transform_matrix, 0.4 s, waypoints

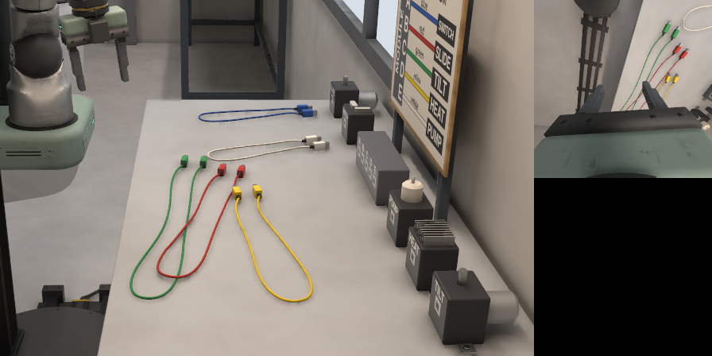R 235 -412 232, 11 4 -99, 93 36 12, 69. Base. Camera 410 -1857 643, 8 92 -39, 100 -8 3
matrix: -0.361 0.926 0.109 0.235 0.932 0.359 0.040 -0.412 -0.002 0.116 -0.993 0.232; gripper: 0.069
base: 0.000 0.000 0.000

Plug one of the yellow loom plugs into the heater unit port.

matrix: -0.904 0.407 0.132 0.306 0.415 0.909 0.035 -0.414 -0.105 0.086 -0.991 0.194; gripper: 0.054
